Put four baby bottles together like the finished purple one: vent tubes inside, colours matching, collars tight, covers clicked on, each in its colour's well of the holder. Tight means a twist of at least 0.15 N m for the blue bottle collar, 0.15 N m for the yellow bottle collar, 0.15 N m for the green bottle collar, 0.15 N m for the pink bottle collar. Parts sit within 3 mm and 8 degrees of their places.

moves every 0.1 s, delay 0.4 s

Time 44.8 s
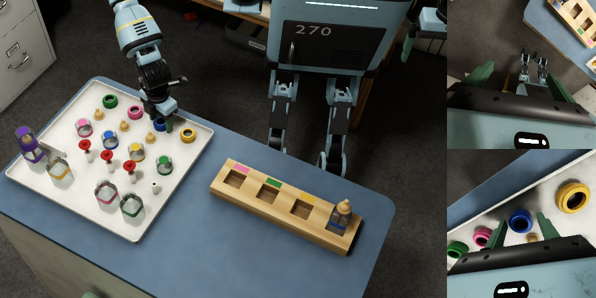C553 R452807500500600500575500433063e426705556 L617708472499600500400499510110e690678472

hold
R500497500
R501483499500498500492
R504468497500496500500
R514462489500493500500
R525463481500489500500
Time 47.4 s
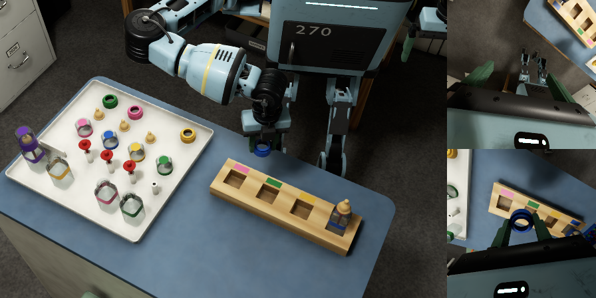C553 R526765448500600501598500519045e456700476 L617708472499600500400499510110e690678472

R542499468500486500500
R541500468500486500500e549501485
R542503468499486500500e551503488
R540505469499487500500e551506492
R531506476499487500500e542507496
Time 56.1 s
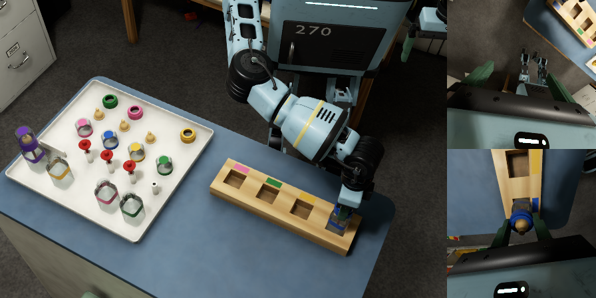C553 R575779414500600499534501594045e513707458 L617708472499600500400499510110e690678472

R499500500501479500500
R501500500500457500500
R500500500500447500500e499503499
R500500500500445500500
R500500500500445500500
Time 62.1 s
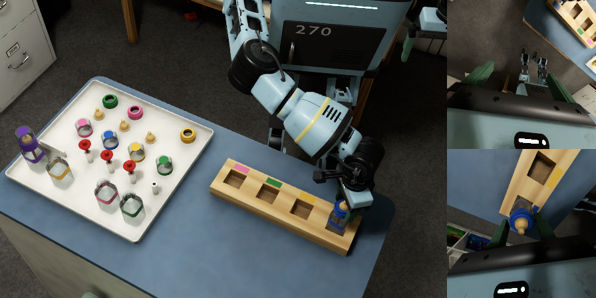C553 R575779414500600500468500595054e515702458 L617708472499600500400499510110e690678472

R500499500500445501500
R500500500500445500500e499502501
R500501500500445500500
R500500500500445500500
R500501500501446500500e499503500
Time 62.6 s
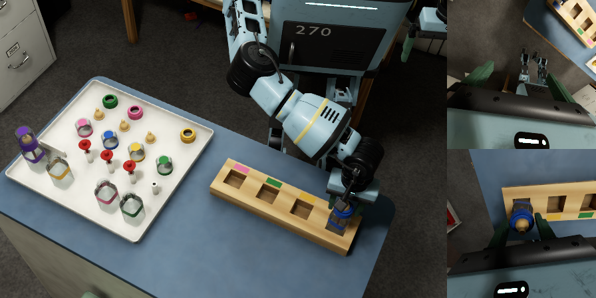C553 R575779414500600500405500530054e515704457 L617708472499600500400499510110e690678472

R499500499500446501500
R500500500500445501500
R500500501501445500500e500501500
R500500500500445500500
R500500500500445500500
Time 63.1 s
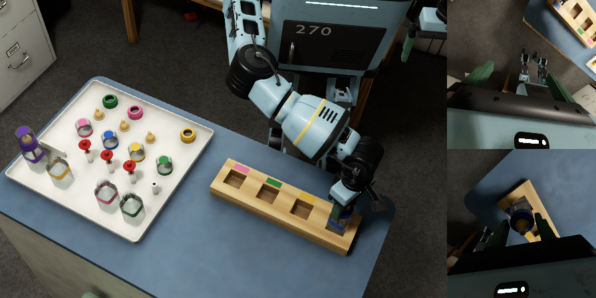C553 R575779415500600500426500433054e514705458 L617708472499600500400499510110e690678472

R500500500500446500500e500502500
R500500500500446500500
R500500500500445501500
R500501500500445501500e501501500
R500500500500448500500
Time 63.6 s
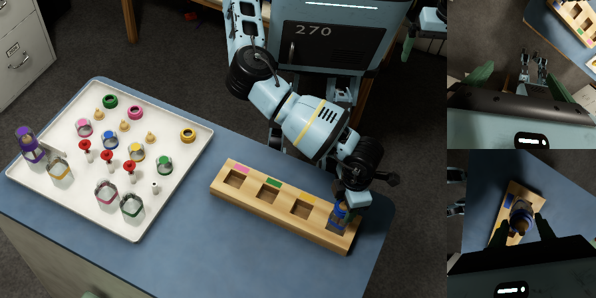C553 R575779414500600500531500405054e513707458 L617708472499600500400499510110e690678472

R500499500500466500500
R500500500501487500500
hold
R500501500500500500484
hold
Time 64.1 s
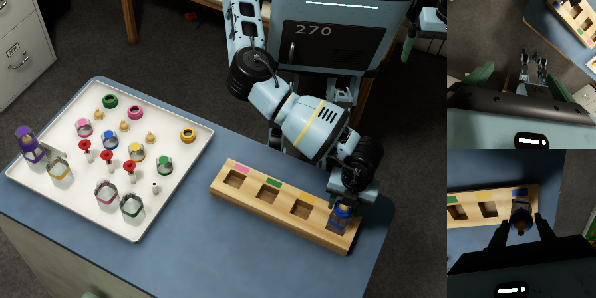C553 R575779414500600500597500476054e513707458 L617708472499600500400499510110e690678472

R500500500
hold
R500500500500503500500
R500500500500521500500
R500500500500542500500e501497499
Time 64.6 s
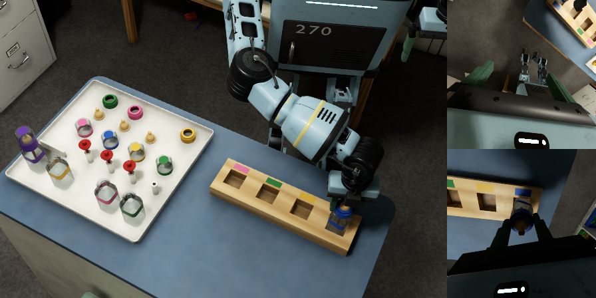C553 R575779414500600500599500488046e513708458 L617708472499600500400499510110e690678472

R500501500500553500500
R501501500499555500500
R501501500499554500500e501497500
R500501500500554500500
R500502500500555500500
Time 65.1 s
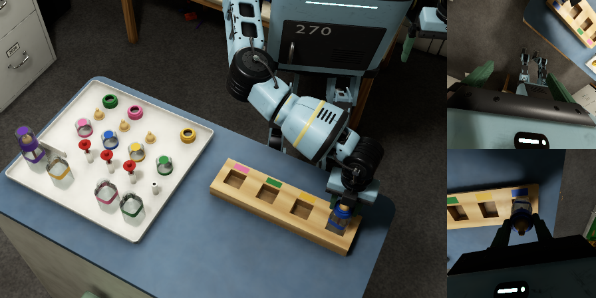C553 R574779414500600500590500457046e513707458 L617708472499600500400499510110e690678472

R500502500499555500500e500498500
R500502500499555499500
R500502499499554499500e501498499
R501503499500554500500
R501503499500555500500e502498501
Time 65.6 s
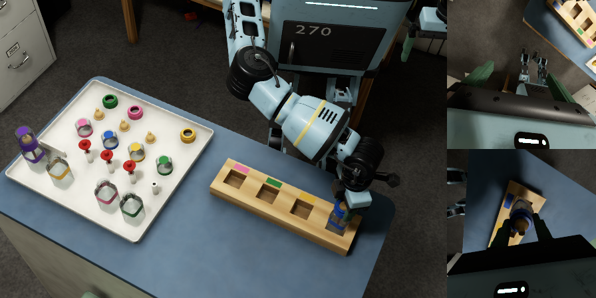C553 R575780414500600500509500400046e514707458 L617708472499600500400499510110e690678472

R500503500499555500500
R500503500499554500500
R500504500499555500500e501498500
R500504499499555500500e502497500
R500504499500555500500e502498500
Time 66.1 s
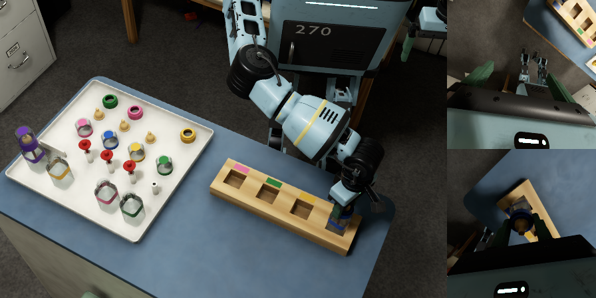C553 R575780414500600501418500442046e514705458 L617708472499600500400499510110e690678472

R500504500500554500500e501499500
R501504500499546500500e501499500
R501504500499539500500e501499500
R501504500500535499500e501499500
R501503500500534499500
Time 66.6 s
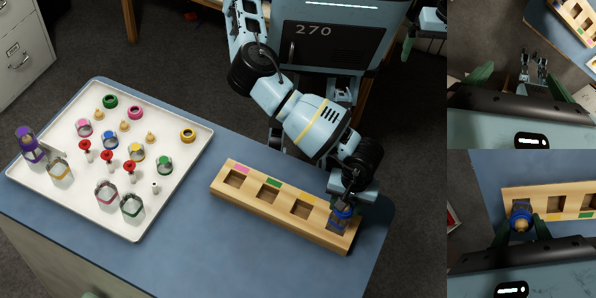C553 R574780414500600500405500530046e515704458 L617708472499600500400499510110e690678472

R500502499500533500500
R500502500500532500500
R500502499499522500500
R500502500500510500500
hold
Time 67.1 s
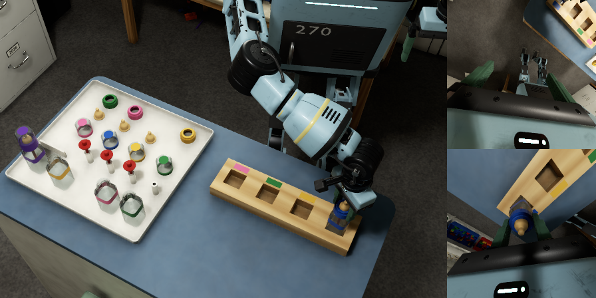C553 R575780414500600500458500591045e515703458 L617708472499600500400499510110e690678472

hold
R499501500500494500500
R499500500500486500500
R500499500500483500500
R500499500500484500512e501497500
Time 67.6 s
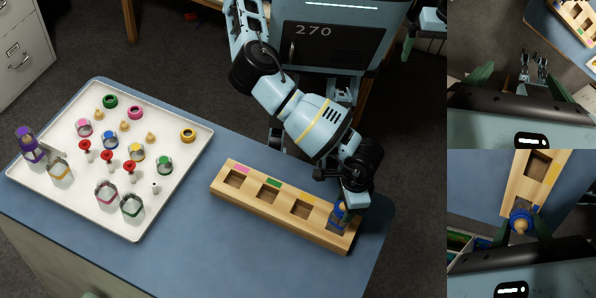C553 R575781414500600500487500599046e516703458 L617708472499600500400499510110e690678472

R500499500500489500500
hold
R500500500
R500498500
R500491500
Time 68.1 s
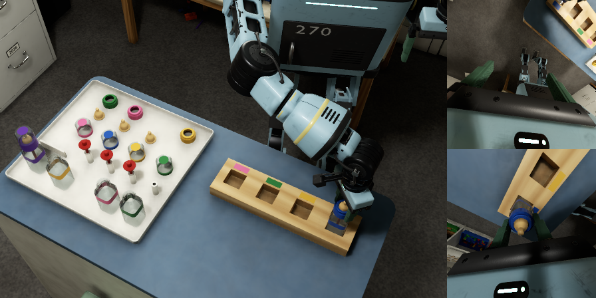C553 R575780414500600500466500594046e515703458 L617708472499600500400499510110e690678472

R500481500
R500472500
R497469501500500500504
R482473507500498500500
R467480515500495500500e460478504
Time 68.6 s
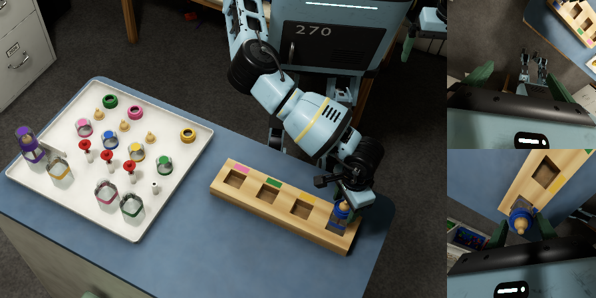C553 R575778414500600500462500593058e515701458 L617708472499600500400499510110e690678472

R456490520500494500500e452482507
R452499522501494500500e450489510
R452505522501494500500e450494513
R452507522501494500500e452497515
R453507522500495500500e454498518
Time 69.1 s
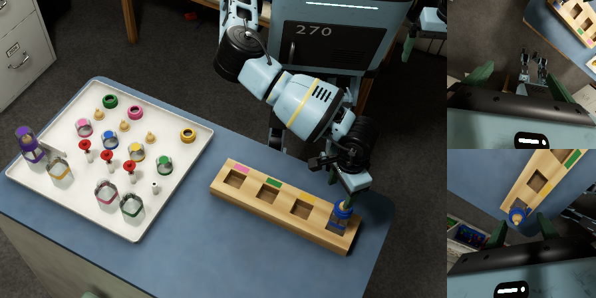C553 R567764417500600499459501591062e504691458 L617708472499600500400499509110e690678472

R453508522500495501500e457499520
R453509522501494501500e458501523
R453509522501494500500e460503525
R453509521500494500500e461503528
R452511522500494501500e463504530
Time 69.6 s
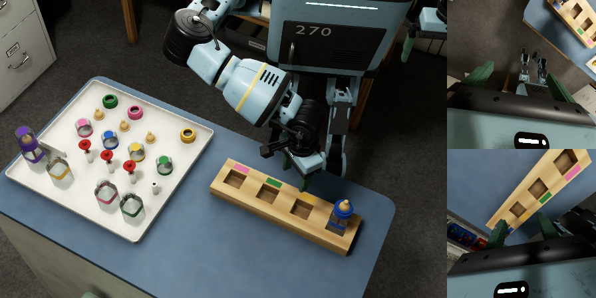C553 R543766427501600500450501587062e477688465 L617708472499600500400499510110e690678472

R453510522501494501500e464506533
R453510522501495500500e467506535
R453511522501495500500
R453512522500494501500
R453511522500494501500
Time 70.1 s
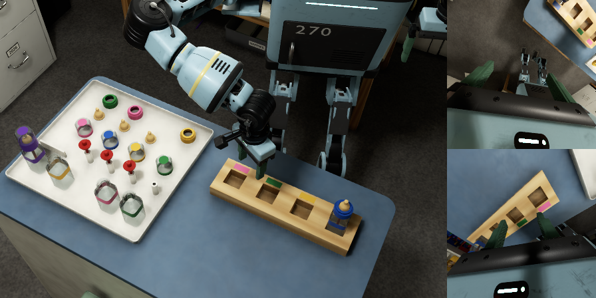C553 R515771440500600499440501580062e454689479 L617708472499600500400499510110e690678472

R453511522501494500500
R453511522501494500500
R453511523500495501500
R454512523500495501500
R454512522501494500500e490516544
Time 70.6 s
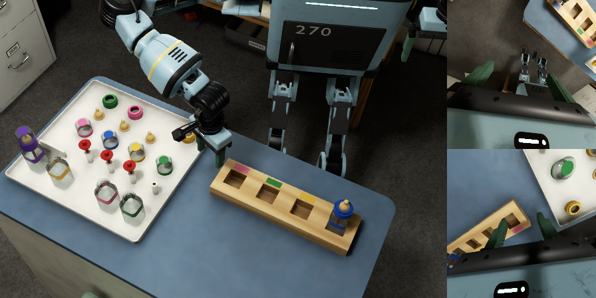C553 R489777451500600500431500573062e436694500 L617708472499600500400499510110e690678472

R453511522501494500500
R452512523500495501500
R454512522500494501500
R454511522501494500500
R453511522501494500500
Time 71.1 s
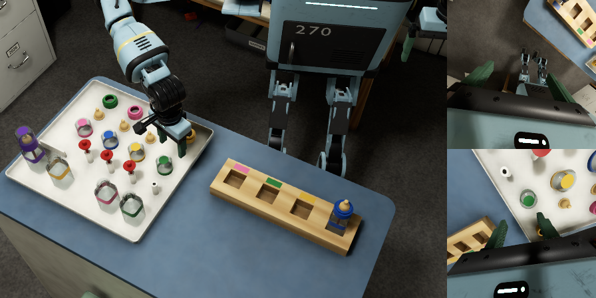C553 R463783462501600500424501565062e427701525 L617708472499600500400499510110e690678472

R453511523500494501500
R455511522500494501500
R458510520500495500500
R467508516500495500500
R478505511500494500500
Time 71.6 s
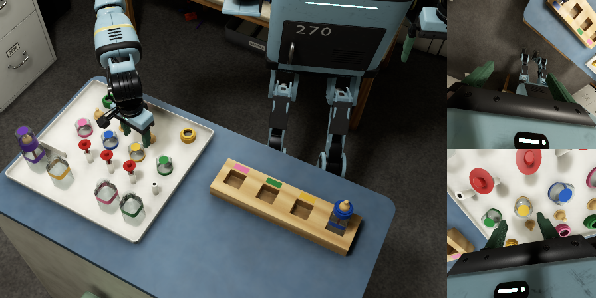C553 R437790473501600500417500556062e425705543 L617708472499600500400499510110e690678472

R489502505
hold
hold
hold
R501515499
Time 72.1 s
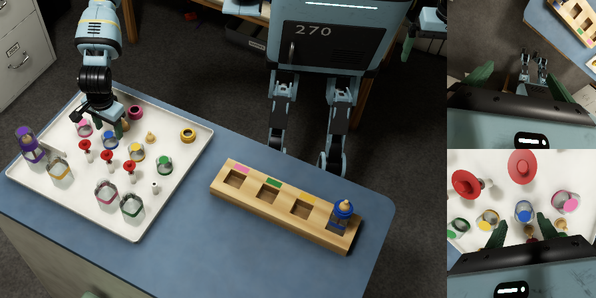C553 R417794482501600500411501546062e426706551 L617708472499600500400499510110e690678472

R501528499
R500527499
R500519499
R501509500
hold
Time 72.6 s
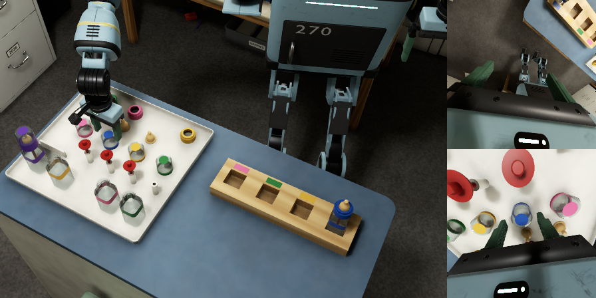C553 R416799482500600500411500546062e425706550 L617708472499600500400499510110e690678472

R500500500
R500500500500500500479
R500500500
hold
hold
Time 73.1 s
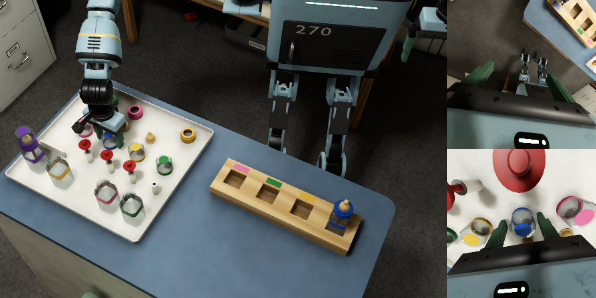C553 R416806482500600500411500546062e425707544 L617708472499600500400499510110e690678472

R500497500
R500483500
R503467499500500500495
R512458494
R522458489
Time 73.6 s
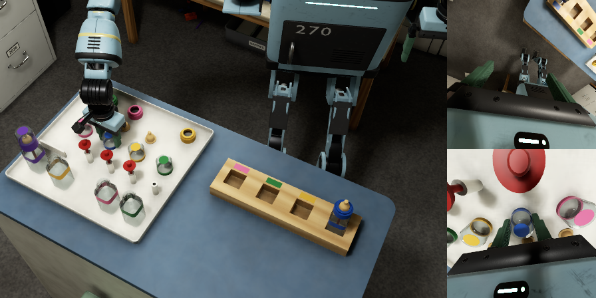C553 R416805482500600500411500546045e425707544 L617708472499600500400499510110e690678472

R532463484
R538468481
R542474479
R544478478500500500500
R546481478
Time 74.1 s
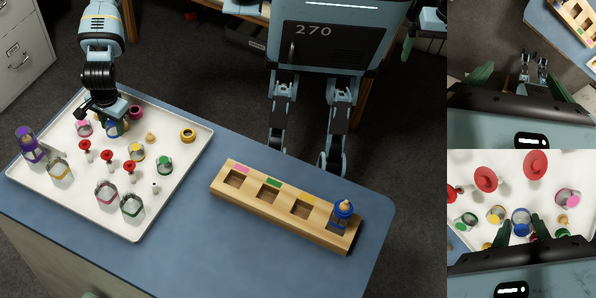C553 R423787479500600500411500546044e426706551 L617708472499600500400499510110e690678472

R547483477
R547485477
R547486478e501492463
R548488477e504491459
R548489476e506490457
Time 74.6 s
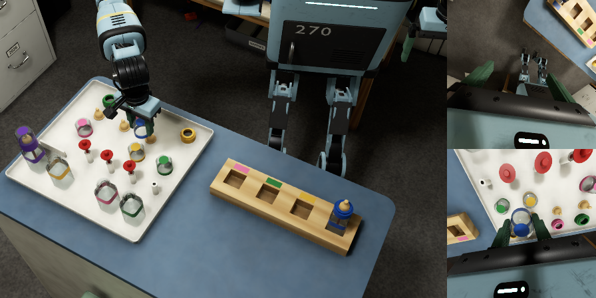C553 R447773469499600500411499546044e425704542 L617708472499600500400499510110e690678472

R549491477e510491454
R549490477499499499500e514492454
R549490477e518492454
R549492477e522492453
R549494477e525493454
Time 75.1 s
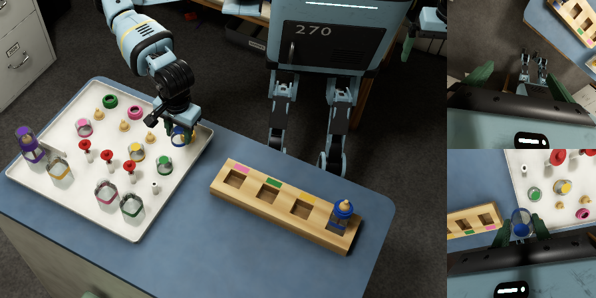C553 R474767457499600501411499546044e428700520 L617708472499600500400499510110e690678472

R549495477e528494456
R548495477e531495458
R549495477e534496460
R549496478e538496462
R549496477
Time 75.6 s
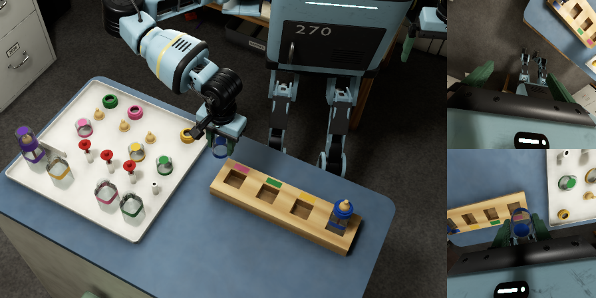C553 R501762446500600500411500545044e439696495 L617708472499600500400499510110e690678472

R549496477
R549498478
R549498477
R548499478e547500478
R548499478e549500481
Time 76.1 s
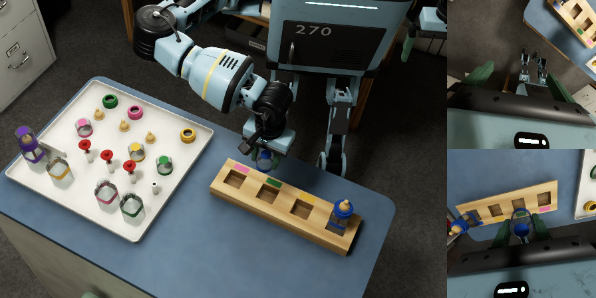C553 R528760434500600501411499545044e460693474 L617708472499600500400499509110e690678472

R548500477e550503484
R548502478e552506487
R545502479e551506491
R535502484e541506496
R523503489e529506498
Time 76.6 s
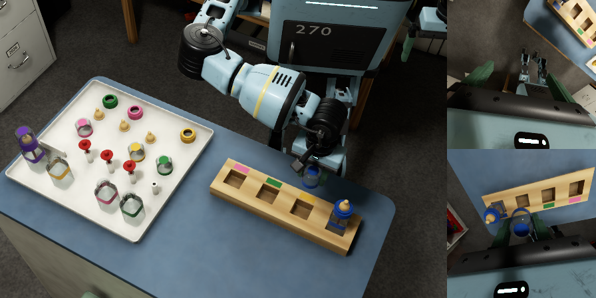C553 R555759423500600501411499545044e486694461 L617708472499600500400499510110e690678472

R510501494e513501500
hold
hold
hold
R500511499
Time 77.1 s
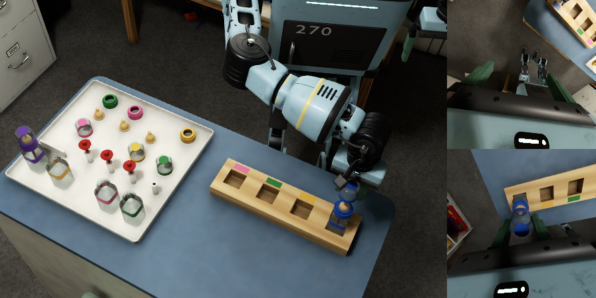C553 R575760414500600500411500545044e511697458 L617708472499600500400499510110e690678472

R500521499500500500490
R500526500
R499524499
R499519500
R500513500
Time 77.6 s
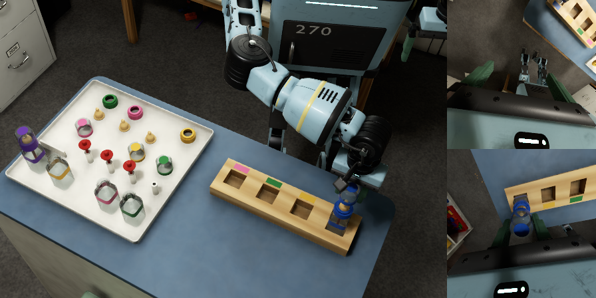C553 R575764414500600500411500545044e511698458 L617708472499600500400499510110e690678472

R500510500
R500510500
R500512500
R500514500
hold
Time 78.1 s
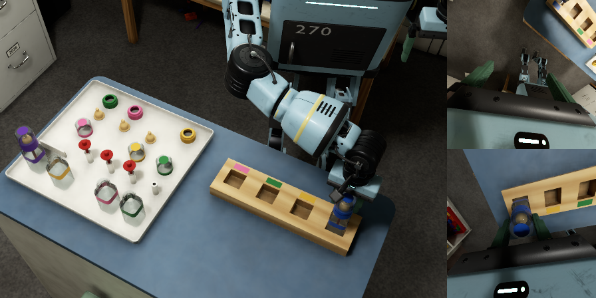C553 R574774414500600500411500545045e512705457 L617708472499600500400499510110e690678472

R500512500
R500507500
R500501500
R500496500
R500493500e499492500
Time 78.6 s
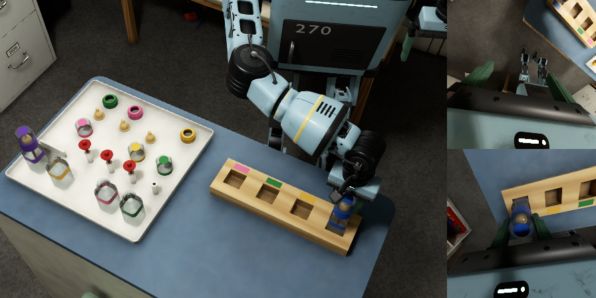C553 R574774414500600500411500545046e513706458 L617708472499600500400499510110e690678472

R500493501
hold
R500499500
hold
hold
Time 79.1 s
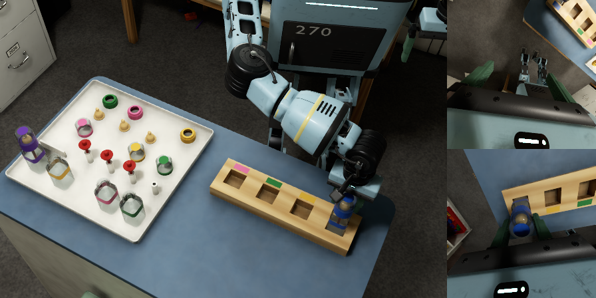C553 R574773414500600500411500545046e512705457 L617708472499600500400499510110e690678472

R500505500
R500510500500500500514
R500508500
hold
hold
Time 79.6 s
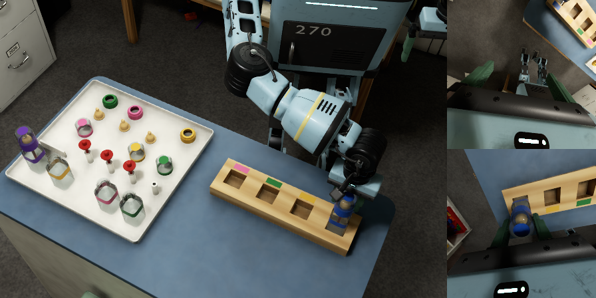C553 R574772414500600500411500545046e512704457 L617708472499600500400499510110e690678472

R500499500
R500493500
R500486500
R500479500
R498474501500501500506
R488466502500505500500
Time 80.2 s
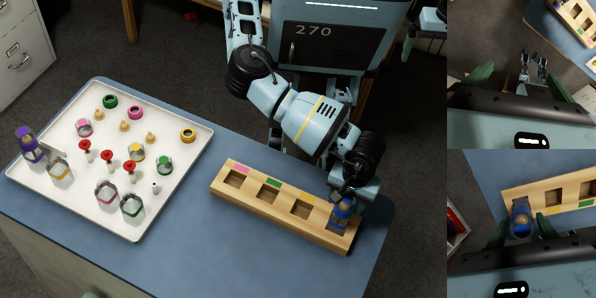C553 R574774414500600500411500545060e512705457 L617708472499600500400499510110e690678472

R476463505501509500500e474475503
R463471507501512500500
R454482509500512500500
R449492510500512500500
R448496510500512500500e452493514
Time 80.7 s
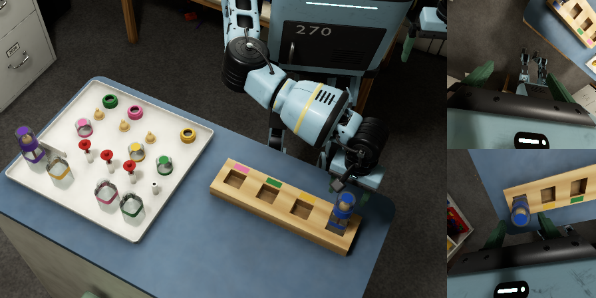C553 R572762415500600499412500548066e509699457 L617708472499600500400499510110e690678472

R448500510501512500500e454495517
R448502511501512500500e456499519
R448504511500512500500e457502522
R447506510500512500500e459503524
R448507511501512500500e463502525
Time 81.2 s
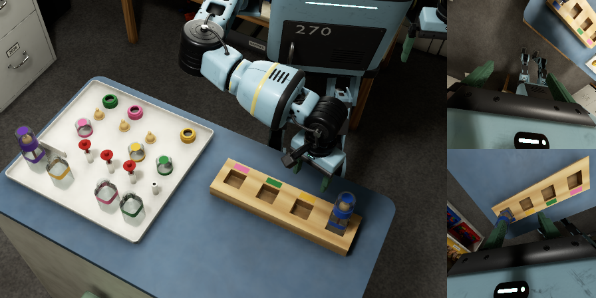C553 R548752419500600499425500566066e484691462 L617708472499600500400499510110e690678472

R448508511501512501500e466503526
R448507510500512501500e468504527
R448509511500512500500e470505528
R449509511500512500500
R449508510500512500500
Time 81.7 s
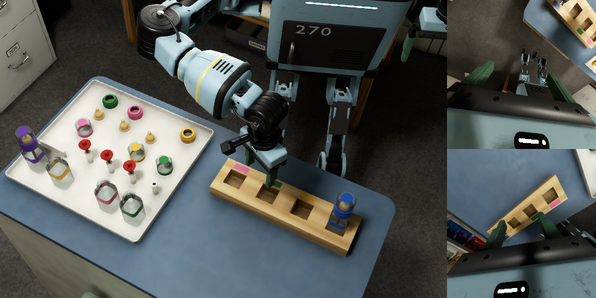C553 R519755424501600500443500582066e460692473 L617708472499600500400499510110e690678472

R448510511501512500500
R448510511501512501500
R448510511500512501500e484504526
R449510510500512500500e485503527
R449510511500512500500e487504526
